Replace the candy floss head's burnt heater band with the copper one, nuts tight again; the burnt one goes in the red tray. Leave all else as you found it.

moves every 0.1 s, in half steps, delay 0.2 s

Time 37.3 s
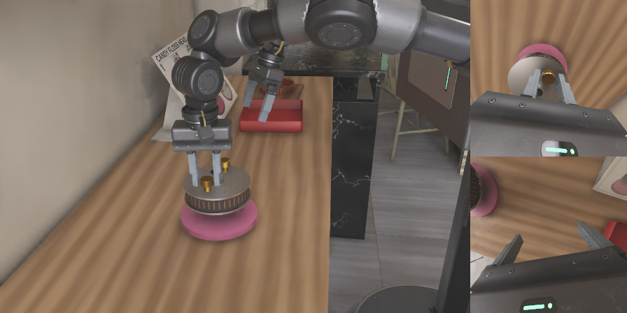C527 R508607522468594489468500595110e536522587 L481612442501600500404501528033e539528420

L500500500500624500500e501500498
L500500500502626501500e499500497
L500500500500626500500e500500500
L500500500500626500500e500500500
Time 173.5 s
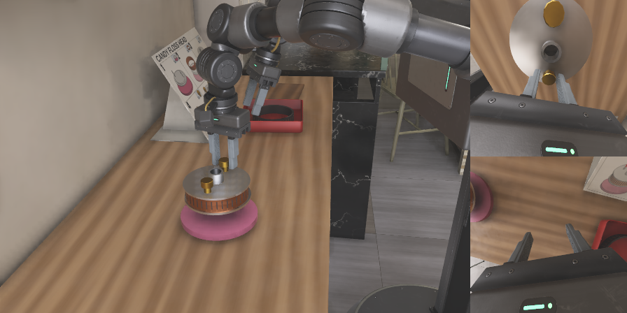C527 R506606527467594491473500596066e537522590 L489614463500600500403500522033e538529426

L500500500501382498500e500502500
L500498500500382500500e501496503
L500498500500384500500e500498500
L502500501500382500500e500500500
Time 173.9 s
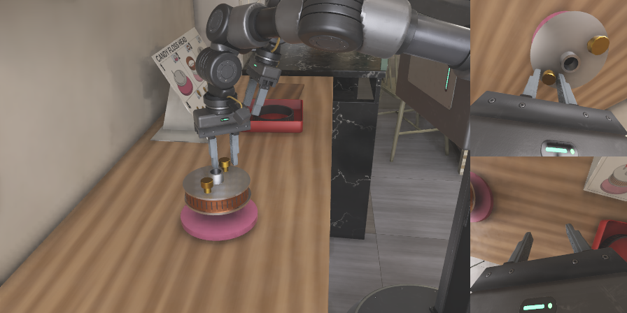C527 R506607527467594491473500596066e537522590 L489614463500600500413500451033e538529426

L501500498500382500500e500500500
L500500500500384500500e500502500
L500500500501400498467
L500500500501444498500
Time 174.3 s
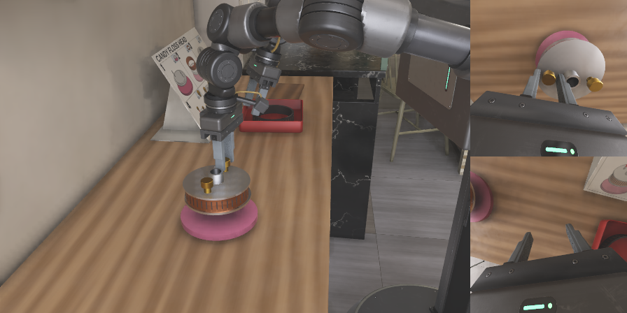C527 R506607527467594491473500596066e537522590 L489614463500600500478500402033e538530426

L501500498500480500500
hold
hold
hold
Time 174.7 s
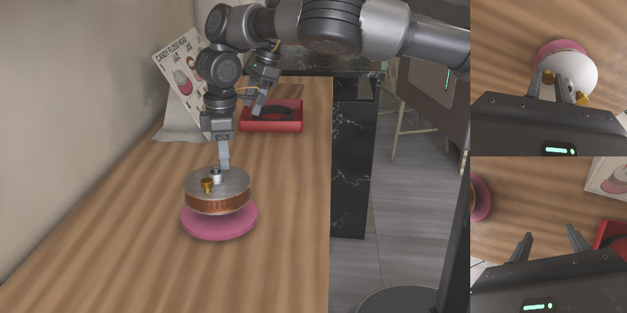C527 R506607527467594491473500596066e537522590 L489614463500600500504500400025e537531426

L502500501500518500500
L502500501500562500500
L502500501500600500500e507476507
L502500501500616500500
L502500501500618500500
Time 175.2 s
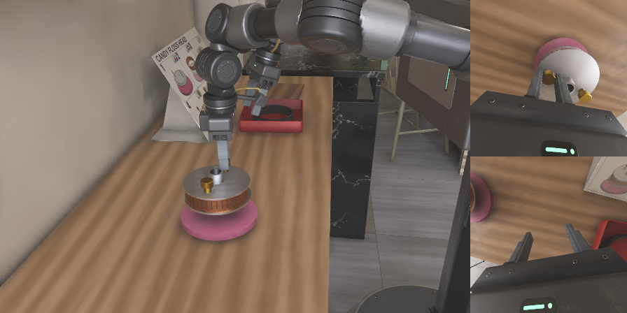C527 R506607527467594491473500596066e537522590 L489614463500600500477500403025e538529427

L502500501500618500500
L502500501500620500500
L502500501502620501500e504490500
L502500501502616501500e501498498
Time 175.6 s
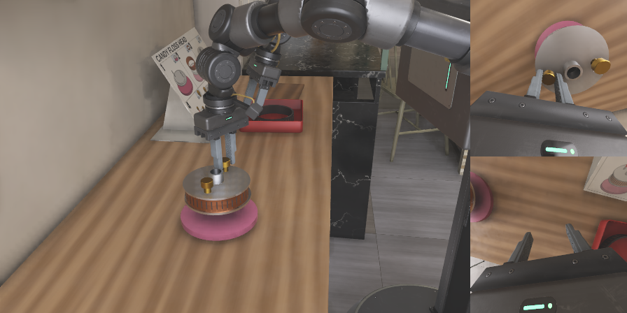C527 R506607527467594491473500596066e537522590 L489614463500600500407500463025e539524429

L502500501500618500500e502498501
L502500501502618501500e501498498
L502500501502618501500e499502494
L502500501502618501500e499500497
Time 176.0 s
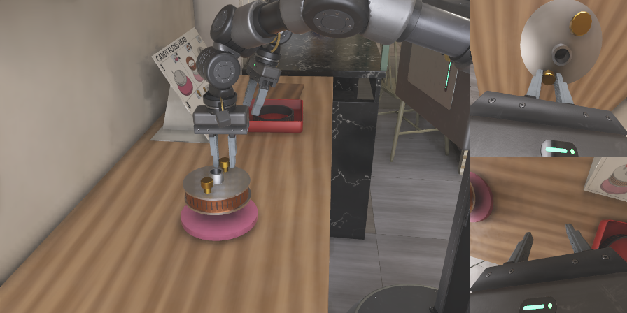C527 R506607527467594491473500596066e537522590 L489614463500600500406500534025e540523429

L502500501502618501500e499500497
L502500501502616501500e499500497
L502500501502618501500e499502494
L502500501502616501500e499502494
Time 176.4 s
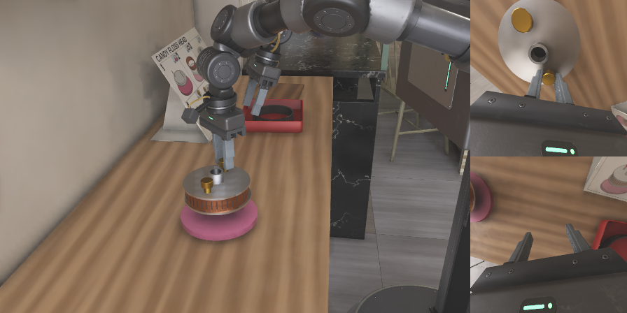C527 R506607527467594491473500596066e537522590 L489614463500600500463500593025e540523429

L502500501502618501500e500500496
L503500499502618501500e499498497
L503500499502616501500e499500494
L503500499500618500500e499502494
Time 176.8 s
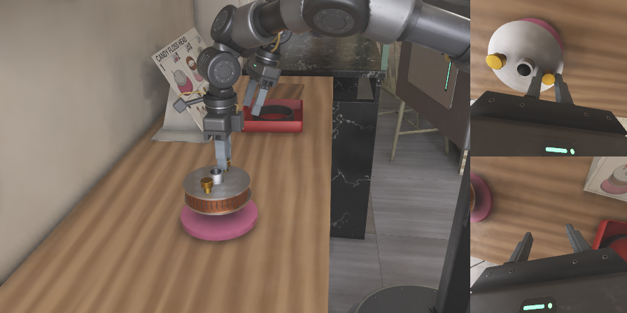C527 R506607527467594491473500596066e537522590 L489614463500600500544500590025e540523429

L503500499500616500500e498504496
L503500499501616498500
L503500499500618500500e500500500
L503500499500610500500e498506496
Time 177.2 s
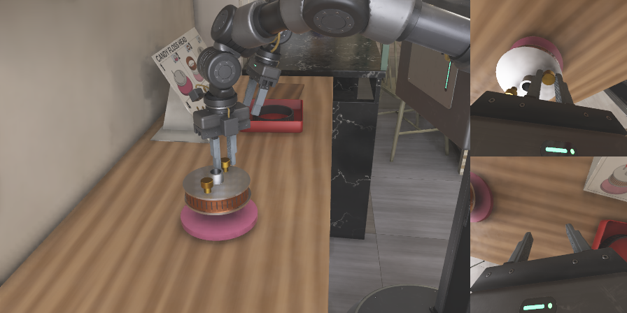C527 R506607527467594491473500596066e537522590 L489614463500600500599500517025e540523429

L503500499500590500500
L502500501501570498500
L502500501500562500500
L502500501500554500500
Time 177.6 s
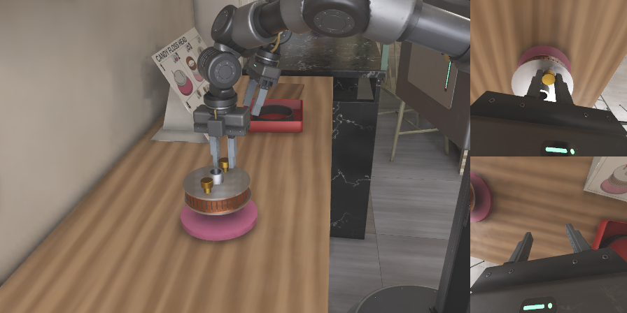C527 R506607527467594491473500596066e537522590 L489614463500600500591500460025e540523429

L503500499500534500500
hold
hold
L501500498500502500515
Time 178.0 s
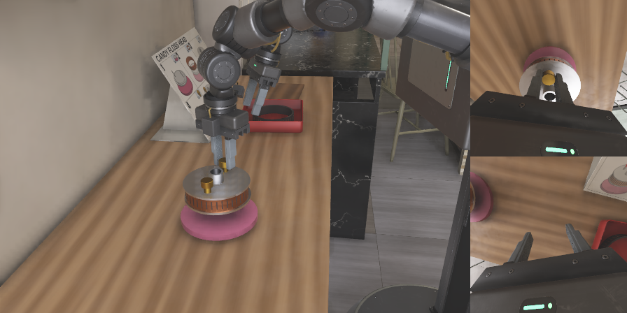C527 R506607528467594491473500596066e537522590 L489614463500600500576500435025e541521430

L501500498500502500509
hold
hold
L500498500
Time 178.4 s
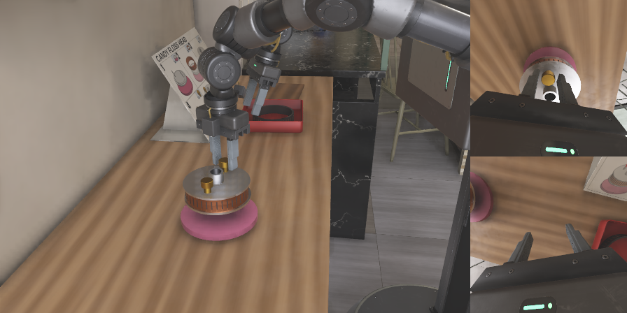C527 R506607527467594491473500596066e537522590 L490614463500600500576500435034e541521430

L500478500500498500500
L500452500501492503540
L500440500503472507540
L504446500504450512540
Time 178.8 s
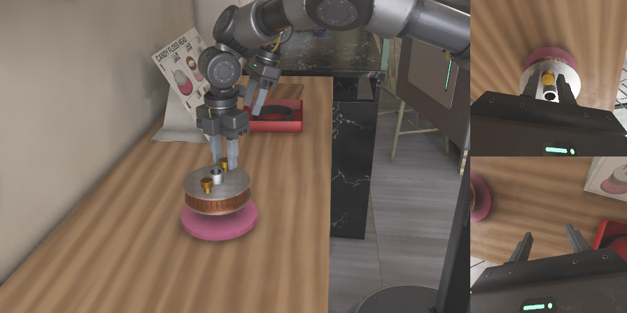C527 R506607527467594491473500596066e537522590 L489611463500600500576500435034e542518430

L511452498506434516540
L515454495509428515532
L519454496514426516500
L524456496515426517500
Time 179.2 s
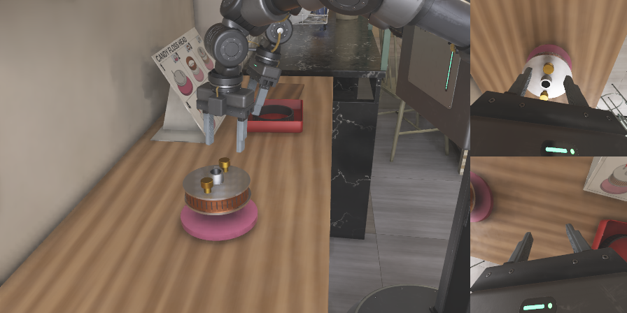C527 R506607528467594491473500596066e537522590 L491600463490599502594510467078e545513421

L527456496516428515500
L529458495519428515500
L527466496519440512500
L522474495515452510500
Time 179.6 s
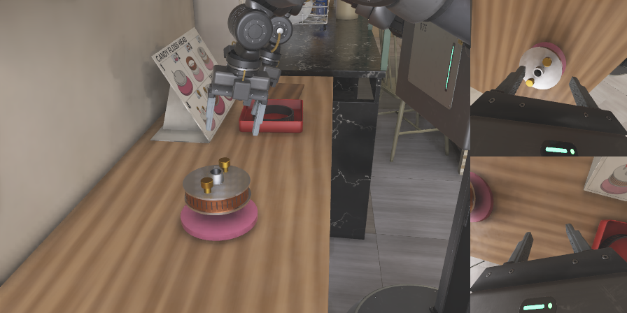C527 R506607527467594491473500596066e537522590 L496591462477597504595522521089e549509410

L513484499508472505500
hold
L500500500501498498500
hold
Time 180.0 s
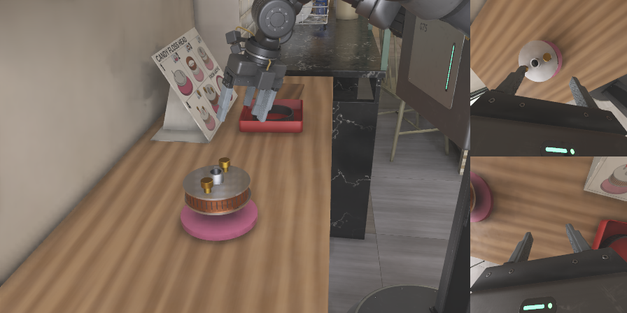C527 R506606527467594491473500596066e537522590 L500586462469595505584525549089e551508406

hold
hold
hold
hold
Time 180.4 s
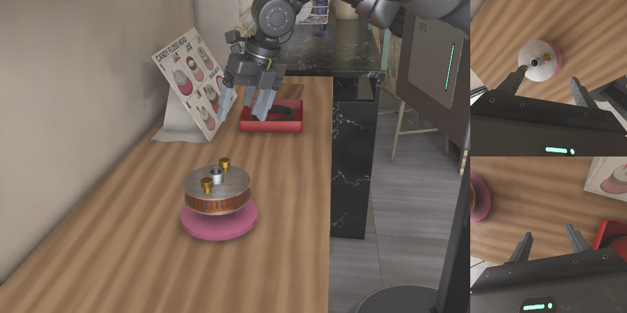C527 R506607527467594491473500596066e537522590 L499586461470595505584524549089e551508406

hold
hold
hold
hold
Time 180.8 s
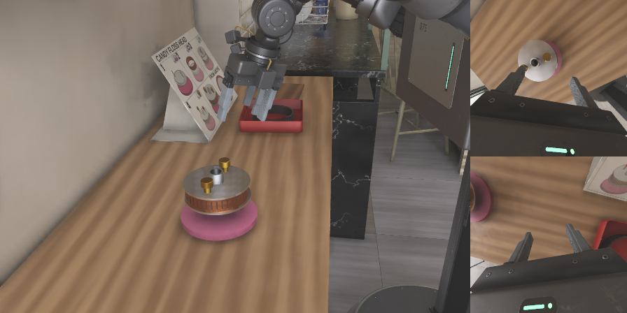C527 R506607528467594491473500596066e537522590 L500586461470595505584524549089e551508406

hold
hold
hold
hold
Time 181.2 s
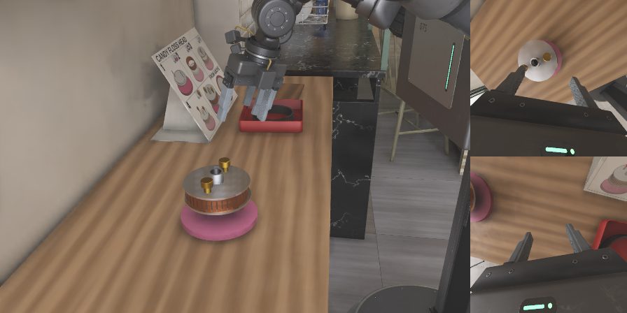C527 R506607527467594491473500596066e537522590 L500586461470595505584524549089e551508406

done
